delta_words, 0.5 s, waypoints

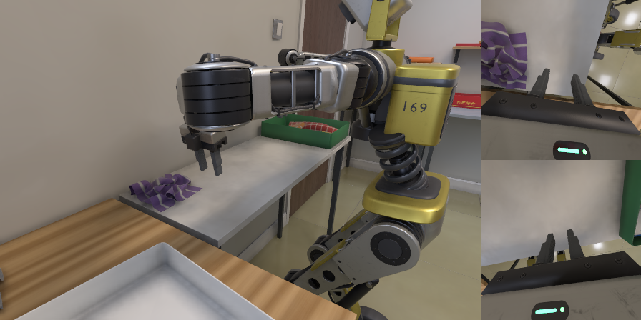R 166 237 1137, -4 100 2, 60 1 80, 25. L -75 289 706, 15 97 19, 79 0 -61, 42. Base. Camera 413, 0 35 94, 100 -1 0

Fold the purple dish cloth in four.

R left 52 down 14 near 81 tipaway 2 ccw 28 tipleft 5 close 1 L left 35 down 3 near 8 tipaway 0 B500500500
